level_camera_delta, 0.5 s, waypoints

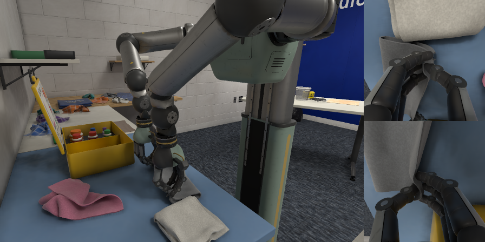R -133 375 731, 3 100 1, -79 3 -61, 2, tips 0 -17 143, 23 -6 144, 0 3 147, -23 -7 142. L -32 372 547, 6 100 3, -87 7 -48, 1, tips 0 9 144, 23 5 142, 0 -9 147, -23 0 145. Base. Camera 412, 0 28 96, 100 -1 0

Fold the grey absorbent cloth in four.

R512474508499495501498t500515493i500495497m500487495r500498499 L512476508499499501499t500481489i500502499m500514494r500507496 B500500500
